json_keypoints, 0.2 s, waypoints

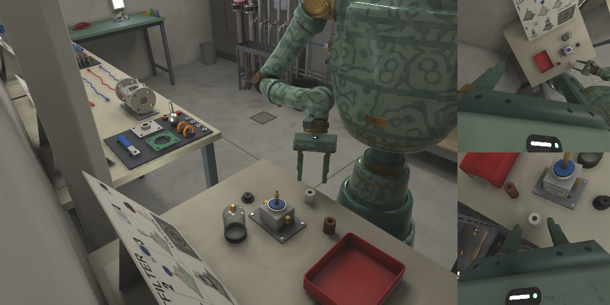R 350 -60 63, 56 34 -76, 52 -85 1, 53. L 534 234 582, 32 -20 -93, -72 -69 -10, 110. Base. Camera 942 282 612, -55 -62 -56, -71 70 -8
{"right": {"points": [283.0, -100.7, 153.9, 331.1, -29.1, 62.9, 369.4, -91.4, 63.4]}, "left": {"points": [495.1, 258.0, 693.0, 487.2, 189.6, 575.2, 580.6, 278.9, 588.7]}, "base": [0.0, 0.0, 0.000]}

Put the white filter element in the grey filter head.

{"right": {"points": [293.1, -96.5, 138.5, 339.7, -25.2, 46.4, 378.6, -87.2, 47.1]}, "left": {"points": [494.7, 257.7, 693.0, 487.1, 189.2, 575.2, 580.4, 278.7, 588.9]}}
